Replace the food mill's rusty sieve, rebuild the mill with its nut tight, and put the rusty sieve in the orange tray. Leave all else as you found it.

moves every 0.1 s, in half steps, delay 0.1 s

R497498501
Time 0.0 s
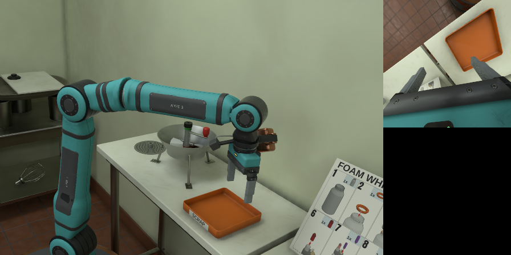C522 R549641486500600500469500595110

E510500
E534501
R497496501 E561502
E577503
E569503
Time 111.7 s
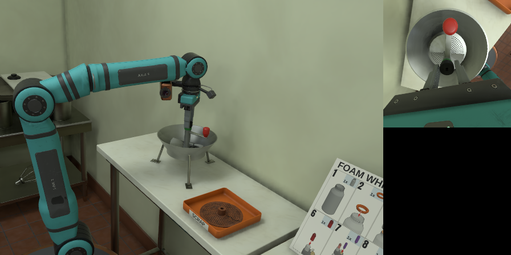C522 R511634590500600500474500403031

hold
R498498499500506500500
R498498499500534500500
R498498499500570500500
R497498499500602500500
R497498499500620500500
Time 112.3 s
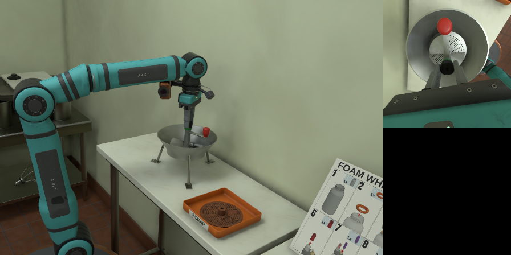C522 R511634590500600500449500414030

R497498500500628500500
R497498500500630500500
R498498499500630500500
R498498499500630500500
R498498500500632500500
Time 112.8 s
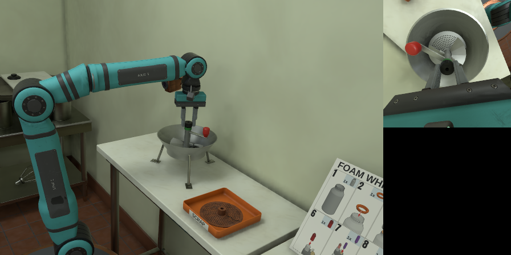C522 R511634590500600500401500488030

R498498500500632500500
R500498500500632500500
R500498500500630500500
R500498500502630499500
R500498500501630498500
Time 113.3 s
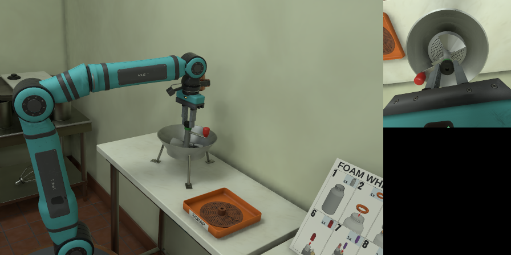C522 R511634590500600500440500580030

R501498498501632498500
R500498498500632498500
R500498498500630498500
R502498498500630498500
R501498497500630500500
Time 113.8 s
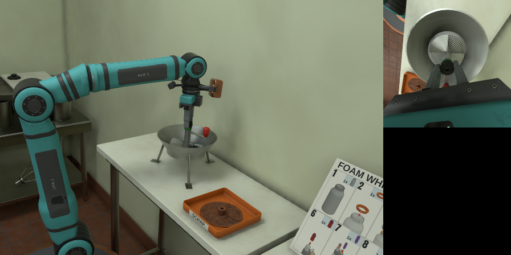C522 R511634590500600500539500592030

R500498497500632500500
R500498497499632499500
R499498497498630499500
R499498496498630499500
R498498496500628500500
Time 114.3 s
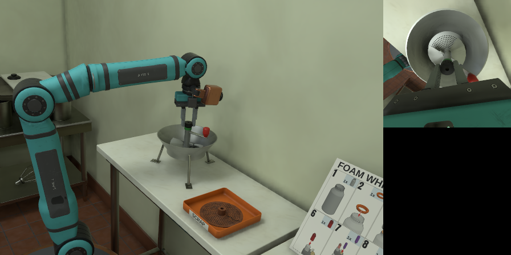C522 R511635590500600500599500513030

R500498496500620500500
R499498496498604501500
R498498496498566501500
R498498497498530501500
hold
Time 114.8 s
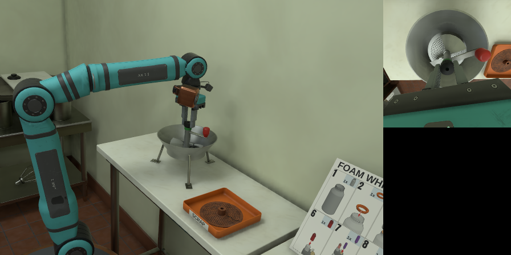C522 R511635590500600500573500431030

hold
hold
R497498497500464500511
R497498497500428500500
R497498497500394500500
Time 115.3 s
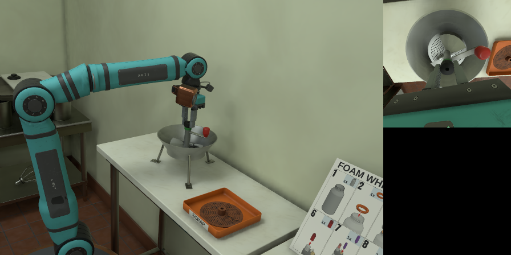C522 R511635590500600500579500439041

R499498498499380498500
R499498498499372498500
R498498498500370498500
R498498500500368500500
R498498500500368500500
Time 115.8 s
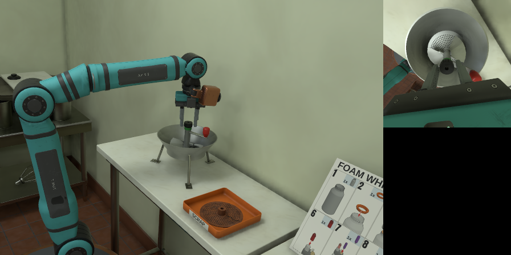C522 R511635590500600500598500521041

R498498499500368500500
R498498499501370498500
R497498500502370499500
R497498499502370499500
R498498499500370500500
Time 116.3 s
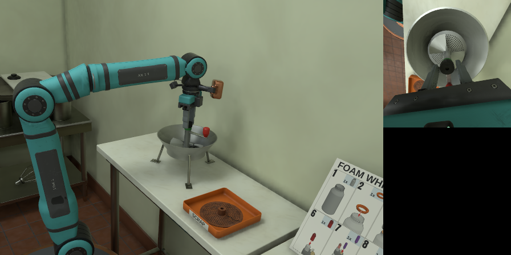C522 R511635590500600500531500595041

R498498498500370500500
R498498500500370500500
R498498499502370501500
R498498499502370501500
R499498499501368501500
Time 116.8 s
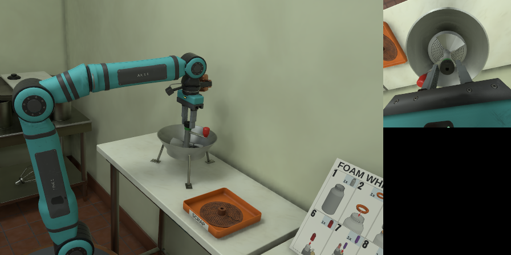C522 R511635590501600500434501575041

R499498498500368500500
R497498499500370500500
R498498498500370500500
R498498500500370500500
R498498500500368500500
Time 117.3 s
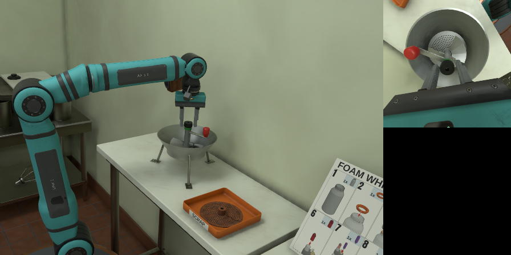C522 R511635590500600501402500480041

R498498499498372499500
R498498499497380500500
R497498500498398501500
R497498499498434501500
R497498499500470500500
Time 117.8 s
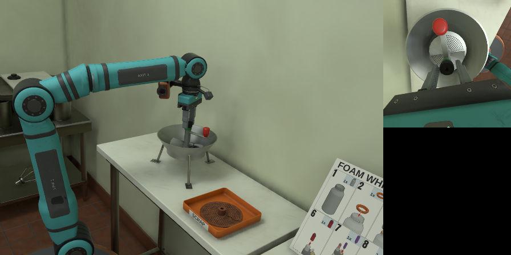C522 R511635590500600500462500408041

hold
R498498500500500500472
hold
hold
hold
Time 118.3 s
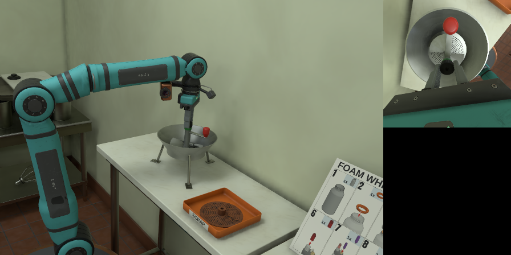C522 R511635590499600500474500403031

R500498498500506500500
R500498498500536500500
R500498498500570500500
R499498498500602500500
R499498498500620500500
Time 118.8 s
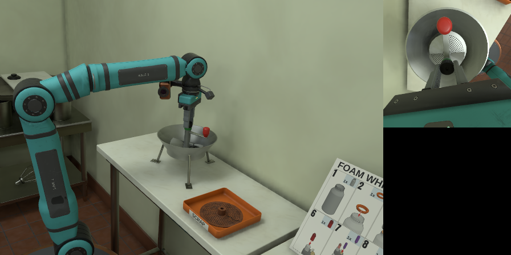C522 R511635590499600500456500410030

R499498498500630500500
R499498499500632500500
R498498499500632500500
R499498497500632500500
R498498498500632500500
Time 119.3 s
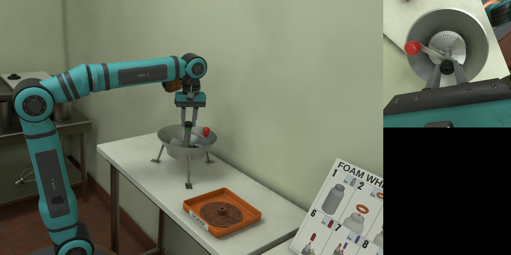C522 R511635590500600500401500488030

R500498498500632500500
R499498498500630500500
R499498498500630500500
R499498498500630500500
R498498499500632500500
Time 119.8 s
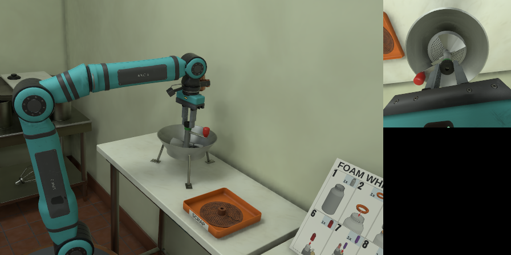C522 R511635590500600500448500586030

R499498497500632500500
R499498498500630500500
R498498498500630500500
R500498498500630500500
R499498498500632500500
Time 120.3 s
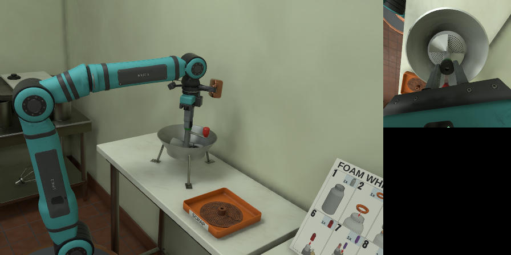C522 R511635590500600500539500592030

R499498498500630500500
R499498499500630500500
R499498497500630500500
R499498497500632500500
R498498498500630500500
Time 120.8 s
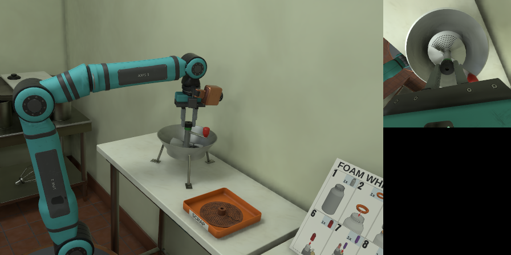C522 R511635590500600500600500503030

R500498498500620500500
R499498498500602500500
R499498498500566500500
hold
hold
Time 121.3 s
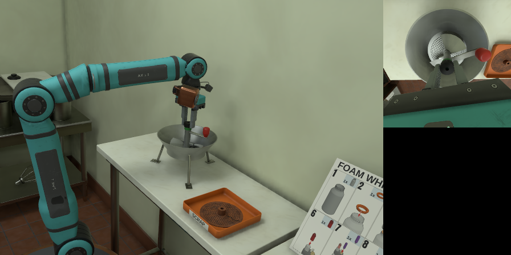C522 R511635590500600500574500433030

hold
R499498499500466500510
R499498499500428500500
R499498498499394498500
R499498498499378498500
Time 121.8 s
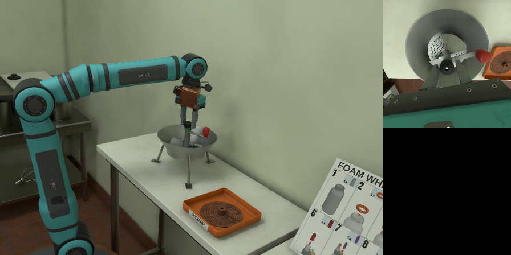C522 R511635590499600500584501445040

R497498499501372497500
R498498498502370500500
R498498498500370500500
R498498500500370500500
R498498499501370498500
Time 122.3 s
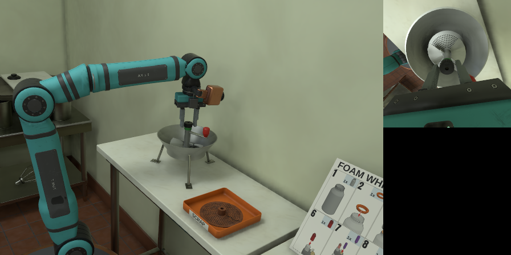C522 R511635589500600500591500541040

R497498500501370498500
R497498500501370499500
R497498499500370500500
R497498499500370500500
R498498498502370500500
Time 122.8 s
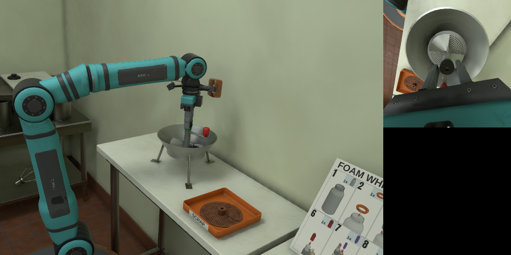C522 R511635590500600500511500599040

R498498500502370500500
R498498499502370501500
R498498499500370500500
R499498499500370500500
R499498498500370500500
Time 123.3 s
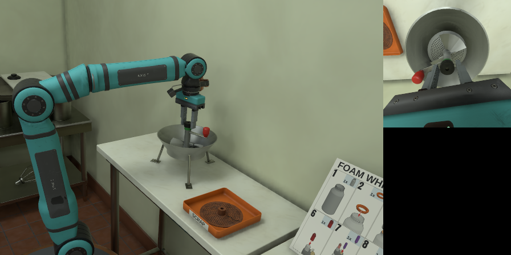C522 R511635590500600500414500552040

R497498499500370500500
R498498498500370500500
R498496500498370500500
R498498500498370502500
R498498499499372502500
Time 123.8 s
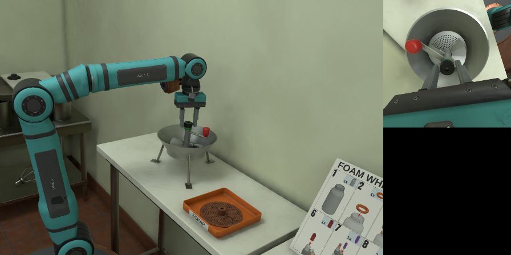C522 R511635590500600500412500452040

R498498499499382502500
R499498499500398500500
R497498499499434498500
R497498499500468500500
hold
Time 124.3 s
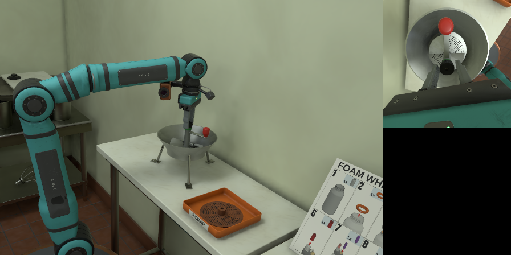C522 R511635590500600500469500405040

R500498500500500500472
hold
R498498499
hold
R498498499500506500500
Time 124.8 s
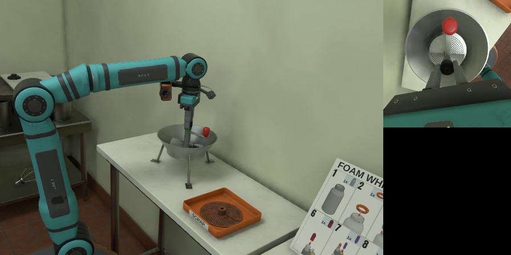C522 R511635590500600500473500404029

R498498499500536500500
R498498499500570500500
R497498499500602500500
R497498499500618500500
R497498500500626500500
